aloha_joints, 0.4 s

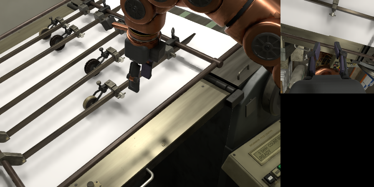R joints 27 11 -5 6 -6 37 3, 571 -243 1241, 8 -27 -96, -46 -86 21, 41. Torso joints 563. Camera 501 430 1650, 9 -83 -55, -99 -10 0
[0.467, 0.193, -0.083, 0.105, -0.097, 0.653, 0.059, 0.43, 0.563]

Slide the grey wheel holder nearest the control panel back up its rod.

[0.430, 0.283, -0.076, 0.019, -0.278, 0.659, 0.207, 0.41, 0.563]
